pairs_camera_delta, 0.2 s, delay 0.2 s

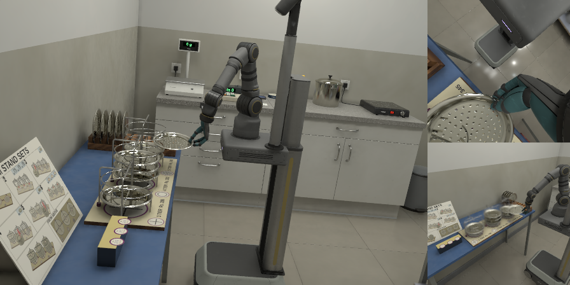R -100 -6 1904, -83 54 14, 55 78 28, 0, tips 11 35 105, 19 45 105, 4 47 105. Base. Camera 1511, 10 -95 -29

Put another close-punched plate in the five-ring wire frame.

position x=-101 y=-8 z=-5 rotation rx=+0.1 ry=-0.1 rz=+0.5 thumb thumb_x=+2 thumb_y=+19 thumb_z=-7 index index_x=-2 index_y=-9 index_z=-4 middle middle_x=+0 middle_y=-6 middle_z=-3 | base forward=+0 left=+0 turn_left=+0.0
